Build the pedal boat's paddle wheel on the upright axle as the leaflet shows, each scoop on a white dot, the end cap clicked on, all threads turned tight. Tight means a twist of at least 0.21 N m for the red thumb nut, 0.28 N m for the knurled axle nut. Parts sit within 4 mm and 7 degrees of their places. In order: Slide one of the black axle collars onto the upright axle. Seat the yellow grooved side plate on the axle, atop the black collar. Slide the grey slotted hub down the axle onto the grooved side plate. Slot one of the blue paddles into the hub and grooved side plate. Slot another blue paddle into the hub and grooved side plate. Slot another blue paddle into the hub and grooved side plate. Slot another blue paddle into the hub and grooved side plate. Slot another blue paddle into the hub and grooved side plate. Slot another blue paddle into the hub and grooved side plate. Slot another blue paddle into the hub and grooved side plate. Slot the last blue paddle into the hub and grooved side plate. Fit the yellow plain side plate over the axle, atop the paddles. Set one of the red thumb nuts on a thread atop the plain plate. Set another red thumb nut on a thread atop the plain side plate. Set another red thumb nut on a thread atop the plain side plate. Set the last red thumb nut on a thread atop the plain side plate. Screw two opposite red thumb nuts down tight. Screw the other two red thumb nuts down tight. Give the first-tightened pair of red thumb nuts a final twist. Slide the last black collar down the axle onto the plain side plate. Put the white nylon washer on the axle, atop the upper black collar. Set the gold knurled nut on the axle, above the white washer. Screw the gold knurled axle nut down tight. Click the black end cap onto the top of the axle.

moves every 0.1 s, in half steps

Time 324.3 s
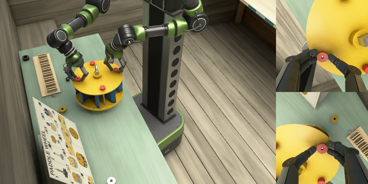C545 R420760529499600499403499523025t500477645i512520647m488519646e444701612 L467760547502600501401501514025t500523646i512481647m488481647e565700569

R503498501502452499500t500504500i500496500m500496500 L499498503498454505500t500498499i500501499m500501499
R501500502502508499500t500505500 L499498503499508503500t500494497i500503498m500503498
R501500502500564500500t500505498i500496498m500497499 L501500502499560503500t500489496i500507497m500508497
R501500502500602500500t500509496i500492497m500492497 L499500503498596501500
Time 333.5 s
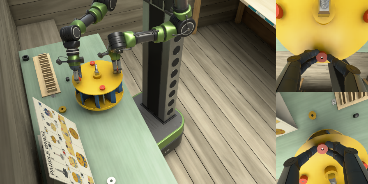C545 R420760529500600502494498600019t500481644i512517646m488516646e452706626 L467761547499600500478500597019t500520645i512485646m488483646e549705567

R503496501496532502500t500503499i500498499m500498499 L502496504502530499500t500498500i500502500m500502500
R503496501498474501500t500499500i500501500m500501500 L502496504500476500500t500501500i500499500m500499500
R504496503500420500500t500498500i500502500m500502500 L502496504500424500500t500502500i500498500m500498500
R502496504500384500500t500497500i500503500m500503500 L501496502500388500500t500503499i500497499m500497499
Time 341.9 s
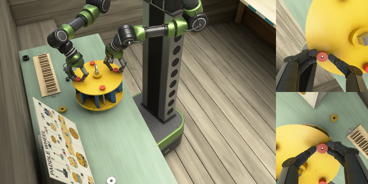C545 R420760530499600500406499533027t500476645i512520647m488520647e444701612 L467761547502600501403501524029t500525645i512478646m488479646e565700570

R501498502501442497500t500504501i500496500m500496500 L499500503499446503500m500504500
R501500502502498499500i500499500 L499500503499498503500t500501500i500504500m500503500
R501502502500554500500t500507498i500494498m500494498 L502500504499550503500t500497499i500501500m500503499
R501500502500596500500t500512495i500490496m500490496 L502500504498590501500t500491497i500505498m500507497
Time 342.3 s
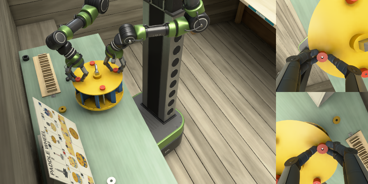C545 R420760529500600500402500519021t500479646i512518647m488518647e443700610 L467761547501600501401501510023t500523645i512482646m488483646e567700568

R501500502500622500500t500512495i500490496m500489496 L500500504499614503500m500506498
R501500502500638500500i500490497 L499498503501632502500t500490497i500505498
R501498502498646501500t500513496i500489497m500489497 L499498503501638502500t500490497i500506498m500505499
R501498502498648501500t500514495m500489496 L499498503501642502500i500507498
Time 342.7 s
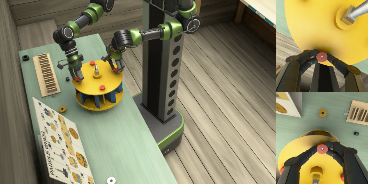C545 R420761529500600502449498586019t500480645i512517646m488516647e448704620 L467761547500600499437501578020t500520644i512483645m488485646e558703570

R501498502496642502500 L501498502501634502500t500490497i500508498m500507498
R500498500496620502500t500513495 L501498502503614501500t500489496i500509497m500508497
R500498500495584503500t500509497i500493498m500493498 L501496502502580499500t500492497i500506498m500506498
R503496501496526502500t500502500i500498500m500498500 L501496502502524499500t500498500i500502500m500501500
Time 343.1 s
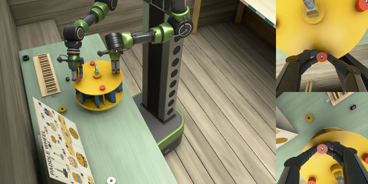C545 R420761529500600501510499599019t500480645i512517647m488516647e453706627 L467761547499600500493500600020t500520644i512482646m488484646e547706566

R503496501498468501500t500499500i500501500m500501500 L501496502502470499500t500501500i500499500m500499500
R504496503500416500500t500498500i500502500m500502500 L501496502500418500500t500503500i500498500m500497500
R501496502500380500500t500497500i500503500m500504500 L501496502499386498500t500503500i500496500m500497500
R501496502498360501500t500495500i500506500m500507500 L501498502499368498500t500503500m500497500
